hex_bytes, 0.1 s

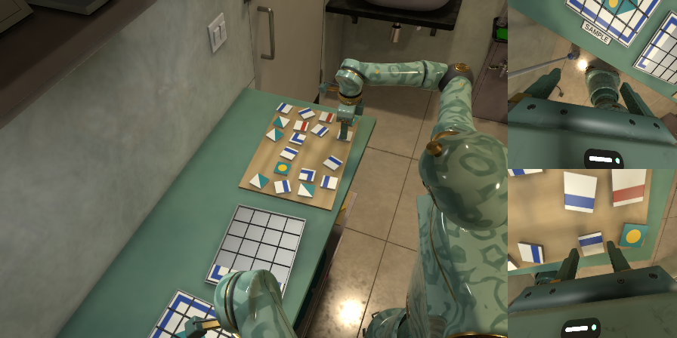R 221 905 941, 1 100 0, 35 -1 94, 52. L -49 714 216, -1 100 0, 17 0 99, 110. Base. Camera 1801, -6 75 66, 100 8 0

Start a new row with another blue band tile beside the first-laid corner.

7FF7FC83D80880B80186D800800800800800800000800800800
